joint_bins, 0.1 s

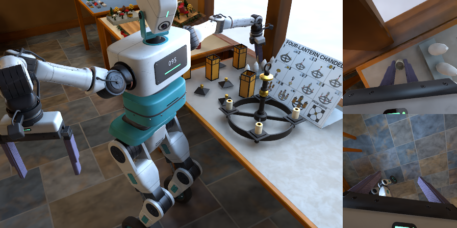R joints 30 127 -24 81 -60 105 -152, 234 -619 1145, 0 0 -100, -77 -64 0, 128. L joints 119 102 -125 34 -83 70 -20, 148 868 819, 14 15 -98, 74 -67 0, 28. Torso joints 326. Base. Camera 836 -841 1701, -52 62 -59, 79 61 -5

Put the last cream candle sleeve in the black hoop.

128 128 128 128 128 128 128 255 121 137 152 148 113 140 130 0 128 128 128 128
